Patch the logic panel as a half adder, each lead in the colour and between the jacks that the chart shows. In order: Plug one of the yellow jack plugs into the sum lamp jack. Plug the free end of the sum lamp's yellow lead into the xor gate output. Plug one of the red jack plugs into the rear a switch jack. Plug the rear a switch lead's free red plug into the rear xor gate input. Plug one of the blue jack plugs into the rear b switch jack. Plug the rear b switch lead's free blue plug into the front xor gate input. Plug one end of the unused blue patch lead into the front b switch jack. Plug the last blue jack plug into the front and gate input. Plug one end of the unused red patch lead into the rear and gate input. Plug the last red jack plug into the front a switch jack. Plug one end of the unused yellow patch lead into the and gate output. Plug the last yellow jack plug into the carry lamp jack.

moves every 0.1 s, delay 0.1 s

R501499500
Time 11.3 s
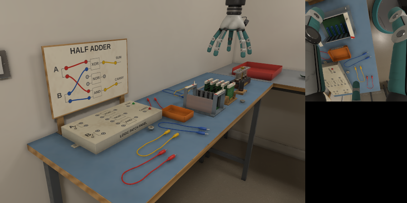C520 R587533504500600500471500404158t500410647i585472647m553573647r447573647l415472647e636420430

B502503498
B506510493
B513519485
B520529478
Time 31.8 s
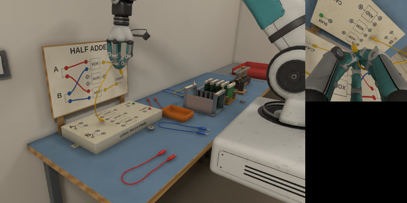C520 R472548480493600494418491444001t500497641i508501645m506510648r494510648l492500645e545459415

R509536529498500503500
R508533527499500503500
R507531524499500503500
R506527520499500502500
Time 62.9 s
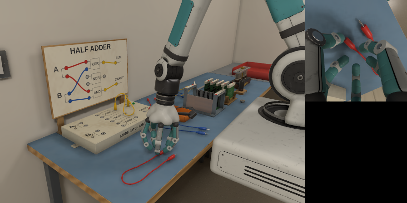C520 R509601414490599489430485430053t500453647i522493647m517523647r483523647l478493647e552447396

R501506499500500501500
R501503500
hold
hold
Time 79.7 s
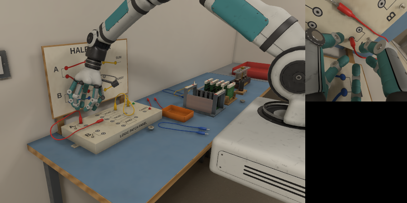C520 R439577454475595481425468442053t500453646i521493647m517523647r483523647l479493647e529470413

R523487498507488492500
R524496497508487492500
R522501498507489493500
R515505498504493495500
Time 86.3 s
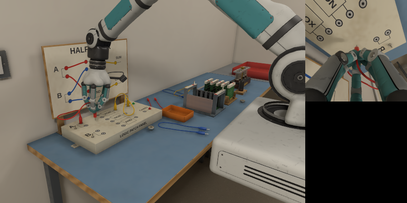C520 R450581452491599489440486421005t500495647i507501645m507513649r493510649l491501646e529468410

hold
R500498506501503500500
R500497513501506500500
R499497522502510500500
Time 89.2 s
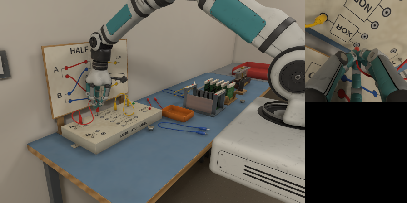C520 R447585473488599501418491443005t500495647i507501645m507513649r493511649l491501645e527476417

R501504500500500499500
R502504500
hold
hold
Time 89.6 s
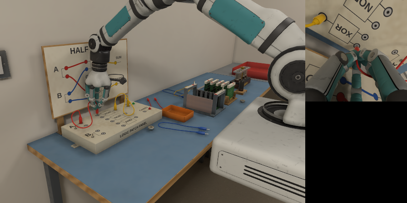C520 R447586473489599501418491443005t500495647i507502645m507513649r493511649l491501645e526477418

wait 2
R502503500
R502506500
R503509500
R502509500
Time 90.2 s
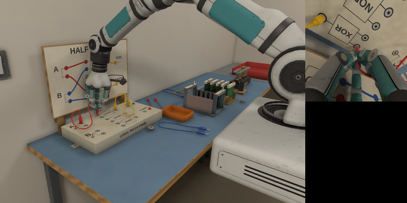C520 R447587473489599501418491443005t500495647i507502644m507513649r493511649l491501645e526477418

R502511500
R502512500
R502509500
hold
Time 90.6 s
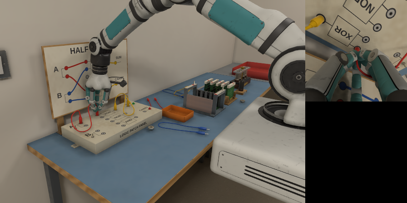C520 R447589473488599501418491443005t500496647i507502644m506513649r493511649l491502645e526478418

hold
R502505499
R502502499
R503498499
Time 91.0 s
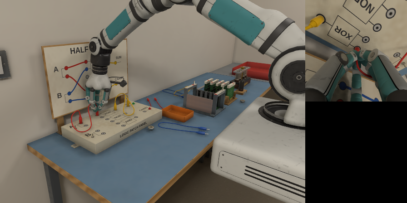C520 R447588473489599501418491443005t500496647i507502644m506513649r493511649l491502645e526478418

R503496500
R502495500
Rl514503490
R502496500
Rl514504490
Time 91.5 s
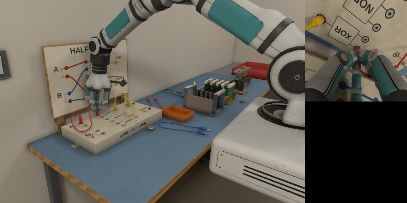C520 R447588473489599501418492443005t500495647i507502644m506513649r493511649l491501645e526477418

Rt500497500i503498500m508506501r495506501l496499499
Rt500487501i509497501r494508501l491497501
Rt500487500m508507500r494508500l491496500
Rt500487500i509496501m506508500r494508500l491495500
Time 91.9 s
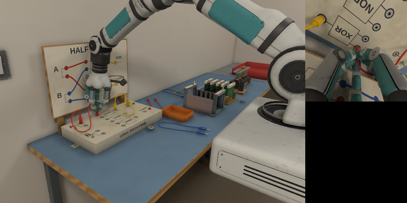C520 R448587473489599501418491443022t500486648i512500645m513518650r489517649l485499645e526477418

Rt500486498i510494501m506508499r494508499l492494500
Rt500484499i507495501m503505498r496504498l495495501
Rt500481500m501501497l497496502
Rt500479501l496496504
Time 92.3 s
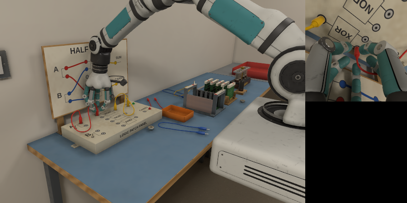C520 R448588473489599501418491443043t500468646i521494646m517524648r485522647l479494645e526477418

Rt500485501r498501499l498498503
Rr497502500l500500501
Rr495503500l502502499
Rr494504501
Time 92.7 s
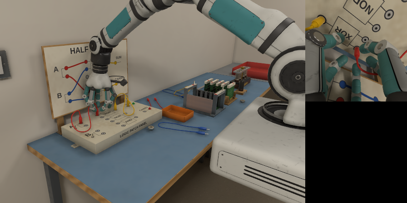C520 R448588473489599501418491443052t500453647i521494646m517523646r484522646l478493647e526477418

Rr493505502
Rr493505503l501501499
R499494501r494505503
R499489501r495504503
R500479501r497501502
R500470501r499498500
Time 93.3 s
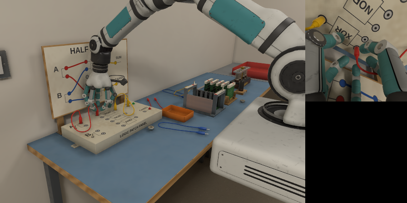C520 R448585473489599501418491443055t500453647i521494646m517523646r481526649l479494646e527475417

R501459501500502500500r501494497
R504452501499504500500r502494496
R511452502498510499500r501495496
R521460504498518498500r501498496
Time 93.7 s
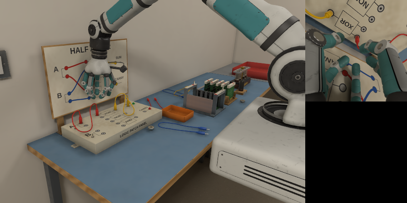C520 R448568473489599501416491446051t500453647i521494646m517523646r484520646l479494646e532468414

R533472506497529497500r500502499
R542483508496538497500t500500499r500504501
R549492509496545497500i500499501r499504503l500499500
R553497509497548496500
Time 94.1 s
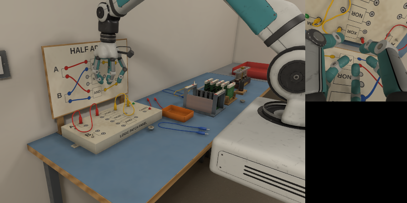C520 R463558476493600501401493490052t500453647i521494646m517523646r484521645l479494646e541460412

R556499506497544496500
R557499503498536497500
R559499499499524499500
R561499494500513500500
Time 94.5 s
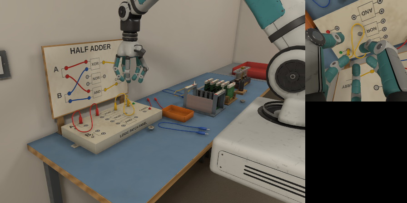C520 R486558479498600500412498548053t500453646i522493647m517523646r483523647l479493646e553451409

R563499489501502502500
R563499485501494503500
R564499483501490503500
R564499484502489502500
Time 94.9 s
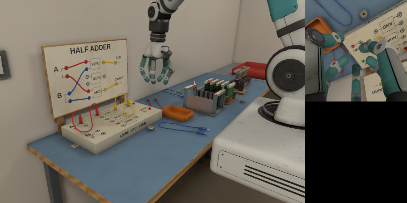C520 R513558474494600501413494548053t500453646i522493647m517523646r483523647l479493646e568442399

R564499484502490502500
R562501484502490503500
R556506486502491503500
R547512488501492501500
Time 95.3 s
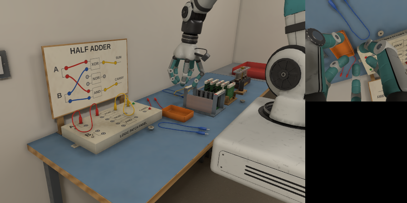C520 R539558467488599503407488534053t500453646i522493647m517523646r483523647l479493646e580438387

R534521491501494500500
R522530495501496500500
R511538498
R504541499500500500500
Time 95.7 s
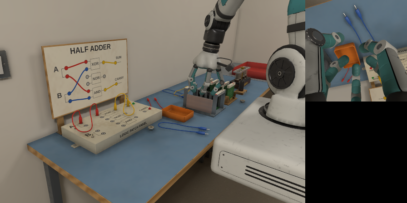C520 R552569464486599504405486527053t500453646i522493647m517523646r483523647l479493646e580439391

R501538499
R500532500
R500522500
R501513499
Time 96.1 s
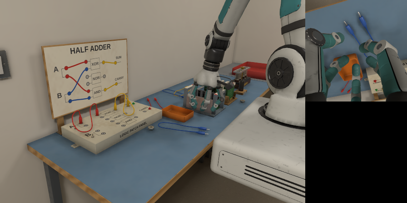C520 R553584464487599503405486527053t500453646i522493647m517523646r483523647l479493646e577442402

R501506499
hold
hold
hold
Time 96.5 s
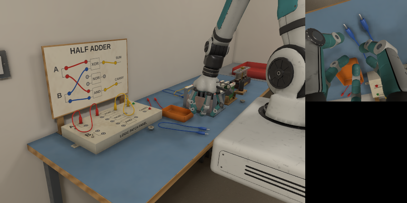C520 R553587464487599504405486527053t500453646i522493647m517523646r483523647l479493646e577443403

hold
hold
R500499500
hold
R500499499
R500500499
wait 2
R501506500500501500500
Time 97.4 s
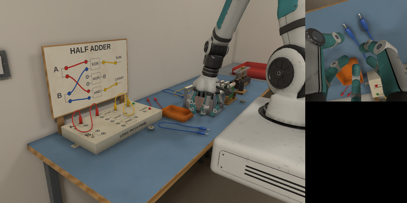C520 R552587464487599504405486527053t500453646i522493647m517523646r483523647l479493646e577443403

R501514500500503500500
R500525500500505500500
R500531500500506500500
R500528500500505500500
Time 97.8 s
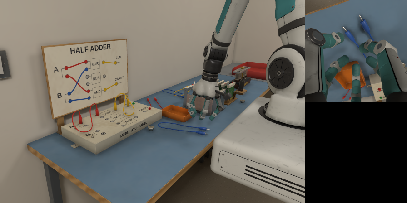C520 R552595464487599504406486532053t500453646i522493647m517523646r483523647l479493646e574447412

R500520500500503500500
R500512500
R500506500
hold
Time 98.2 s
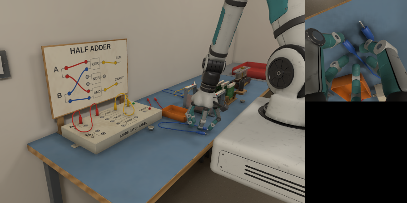C520 R552603464487599505407486535053t500453646i522493647m517523646r483523647l479493646e573450417

hold
R500500499t500500501
hold
Ri491503500l509503500
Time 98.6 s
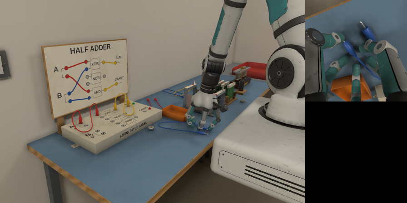C520 R552603464487599505407487535053t500453646i522493647m517523646r483523647l479493646e573450417

hold
Ri491503500l509503500
Ri489503498l510503499
Rt500499500l508503499
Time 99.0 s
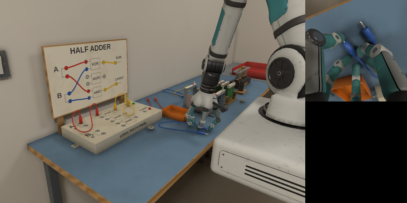C520 R552603464488599505407487535053t500454647i513496647m517523646r483523647l487496647e573450417

Rt500499499i494502498
Ri494502497l507502497
Ri491503495l510503495
Ri487504493l512503493
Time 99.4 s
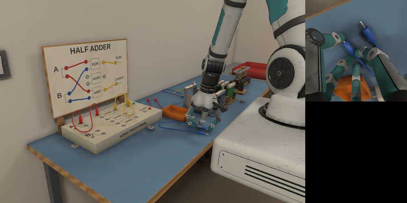C520 R552603464488599505407487535053t500453646i509497647m517523646r483523647l491497647e573450417

Rt500500501i485504491l514504491
Ri483503490l516503489
Rt500501502i481502489l517501489
hold
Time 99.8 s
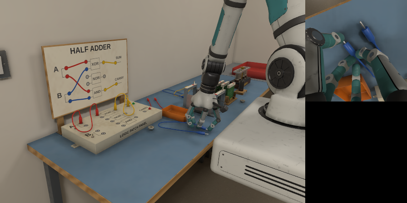C520 R552603464487599505407487535053t500453646i508500646m517523646r483523647l491500647e573450417

hold
R501494499t500499499i498498498l504498498
R501487499t500498498i496496497l508497497
R502480499i495495496l511496495
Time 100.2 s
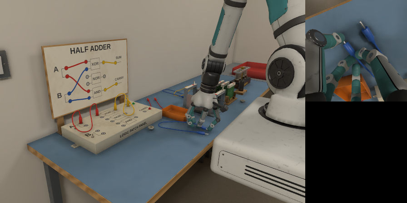C520 R552601464487599505407487535053t500454647i508499647m517523646r483523647l490499647e573448415

R502476499t500499500i492496494l514497493
R502478499t500500501i488499493l515499491
R502483499t500501501i484503491l516503489
R501491500
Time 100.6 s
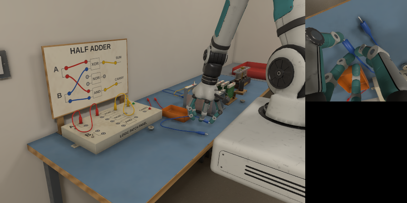C520 R553592464487599505407486535054t500452647i510494646m517523646r483523647l493494646e576444407

hold
R500499500
hold
Rt500511500i490504494m494492501r506492500l509505493
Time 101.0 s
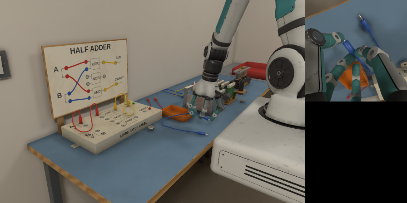C520 R553591464487599505407486535053t500453647i509496646m517523646r483523647l492496646e576444407

Rt500512505i484507488l513506490
Rt500514504r506492500
Rt500516502i485502490m494492500r506492500l513501492
Rt500518500i486499492m494492500r506492500
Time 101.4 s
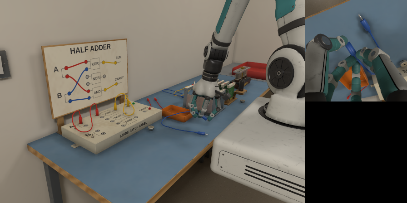C520 R553591464487599505407486535034t500464651i509502645m512516648r489516647l492502645e576444407

Rt500518499m494492499r506492499l513498493
Rt500519497i486500492m495493498r505493498l513499492
Rt500525491i486502491l514501491
hold
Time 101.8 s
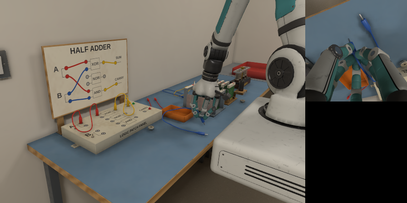C520 R553591464487599505407486535014t500482651i508499645m508511649r493511649l491499646e576444407

Rt500514494
Rt500504498i486502491l515502490
Rr503492497l515503490
Rt500503499i486502491r503493497l514504490
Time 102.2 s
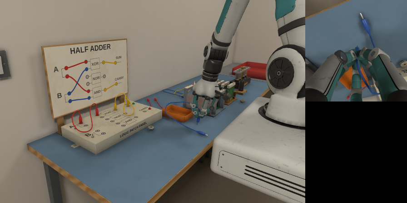C520 R553591464487599505407486535006t500493648i508500644m507512649r494511648l491500645e576444407

Rt500503499r502495498
Rt500502499i486503491r502496498l514505490
hold
hold
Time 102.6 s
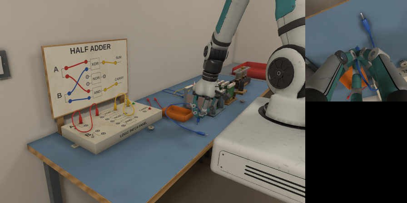C520 R553591464487599505407486535007t500493648i508500644m507512649r494511649l491500645e576444407

hold
R501496500
R501492500
R501487499500500499500
